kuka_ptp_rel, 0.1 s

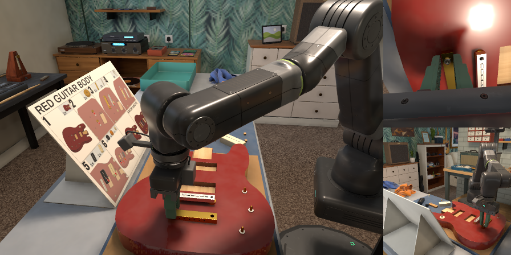R joints -54 50 49 0 81 43, 490 486 83, 0 0 -100, 20 -98 0, 18. Torso joints 337. Camera 307 824 471, 34 -82 -47, -92 -39 0

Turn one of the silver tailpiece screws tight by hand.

PTP_REL {A1 0.01, A2 -0.02, A3 0.03, A4 0.05, A5 -0.04, A6 -12.64}
